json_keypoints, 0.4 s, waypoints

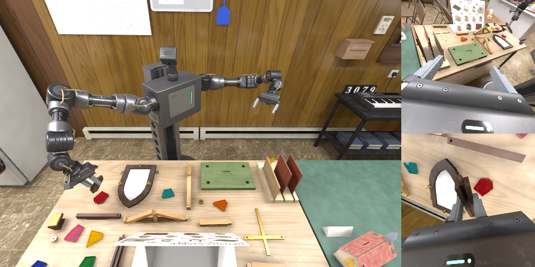R 260 -655 137, 13 31 -94, -29 -90 -34, 23. L 557 293 293, 18 -90 -39, -98 -19 0, 110. Base. Camera 993 -686 882, -56 56 -62, 70 71 1
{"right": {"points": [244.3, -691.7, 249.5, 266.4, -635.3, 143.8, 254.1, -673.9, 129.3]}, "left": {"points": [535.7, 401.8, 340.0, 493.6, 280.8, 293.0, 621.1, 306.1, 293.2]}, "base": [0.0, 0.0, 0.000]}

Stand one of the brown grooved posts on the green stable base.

{"right": {"points": [294.7, -582.1, 274.3, 345.7, -524.5, 181.6, 348.5, -542.9, 174.0]}, "left": {"points": [535.8, 401.6, 340.0, 493.7, 280.6, 292.9, 621.2, 306.0, 293.2]}}
